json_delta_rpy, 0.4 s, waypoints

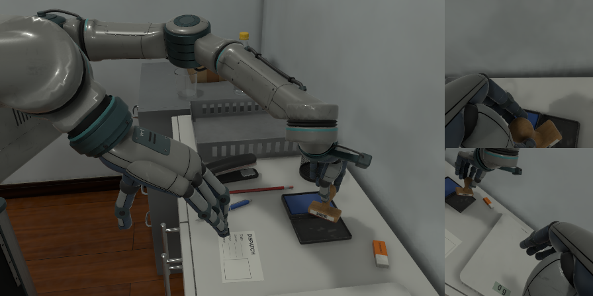R 480 -139 1060, 0 0 -100, 93 36 0, 93, tips 15 -10 122, 21 103 119, 4 105 123, -13 105 119, -28 102 98. L 672 178 902, 2 0 -100, -32 -95 0, 24, tips 15 -27 121, 22 -66 123, 4 -67 123, -12 -61 120, -27 -63 108. Camera 631 -464 1378, -23 82 -53, 96 27 1

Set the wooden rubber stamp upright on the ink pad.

{"right": {"position": {"x": 0.0, "y": -0.1, "z": 0.1}, "thumb": {"thumb_x": 0.0, "thumb_y": 0.1, "thumb_z": 0.0}}, "left": {"position": {"x": -11.8, "y": 30.7, "z": 1.3}, "rotation": {"roll": 0.2, "pitch": 0.5, "yaw": 16.8}, "grip": 0.10, "thumb": {"thumb_x": 2.1, "thumb_y": -13.8, "thumb_z": -4.0}, "index": {"index_x": -0.7, "index_y": 9.9, "index_z": -2.0}, "middle": {"middle_x": -0.5, "middle_y": 3.8, "middle_z": -1.2}, "ring": {"ring_x": 0.0, "ring_y": 0.1, "ring_z": 0.0}, "little": {"little_x": -0.1, "little_y": -0.2, "little_z": 0.0}}}
